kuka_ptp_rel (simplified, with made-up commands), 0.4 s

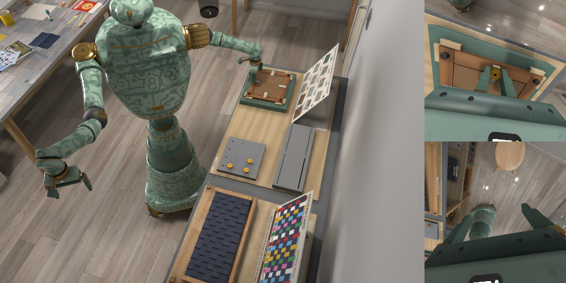R joints 75 -4 38 55 68 159 78, 575 -360 402, 0 1 -100, 0 -100 -1, 110. L joints -54 9 65 90 81 -89 -160, -134 576 86, 0 -1 -100, -89 46 0, 22. Torso joints 489. Base. Camera 1354 41 1510, -61 10 -79, 24 97 -6

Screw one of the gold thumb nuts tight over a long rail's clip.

R: PTP_REL {A1 -0.02, A2 0.03, A3 -0.01, A4 -0.01, A5 0.06, A6 -0.02, A7 0.02}
L: PTP_REL {A1 -0.05, A2 -0.25, A3 0.10, A4 0.11, A5 0.21, A6 0.06, A7 -0.46}
L: GRIP(33.5)
